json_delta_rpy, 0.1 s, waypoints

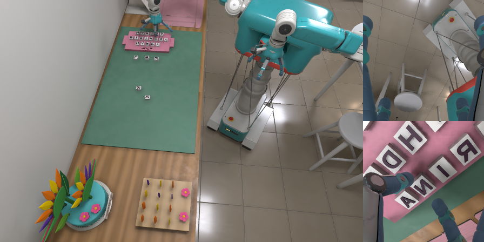R 260 -671 49, 1 0 -100, -88 -47 -1, 34, tips 0 -24 123, 96 0 109, 0 24 123, -95 0 109. L 417 34 271, 0 0 -100, 0 -100 0, 126, tips 0 73 123, 73 0 123, 0 -73 123, -73 0 123. Base. Camera 1206 86 983, -44 -26 -86, -53 85 2

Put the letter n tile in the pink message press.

{"right": {"position": {"x": 51.8, "y": -11.4, "z": 37.9}, "rotation": {"roll": 0.2, "pitch": 0.0, "yaw": -0.4}, "grip": 0.48, "thumb": {"thumb_x": 0.0, "thumb_y": -13.5, "thumb_z": 0.0}, "index": {"index_x": 0.8, "index_y": 0.0, "index_z": -0.9}, "middle": {"middle_x": 0.0, "middle_y": 13.5, "middle_z": 0.0}, "ring": {"ring_x": -0.6, "ring_y": 0.0, "ring_z": -0.6}}, "left": {"position": {"x": 0.6, "y": -0.5, "z": -0.1}, "rotation": {"roll": 0.0, "pitch": -0.1, "yaw": 0.0}}, "base": {"forward": 0.1, "left": 0.0, "turn_left": 0.0}}
